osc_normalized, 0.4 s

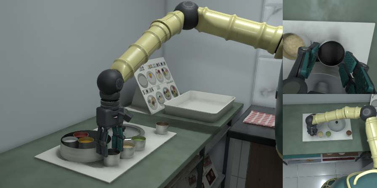R 700 209 64, -1 0 -100, 35 94 -1, 56. Base. Camera 207 1082 498, 39 -89 -23, -91 -41 4

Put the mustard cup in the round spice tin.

[0.002, -0.001, 0.108, -0.001, -0.001, -0.097, 0.10, 0.000, 0.000, 0.000]
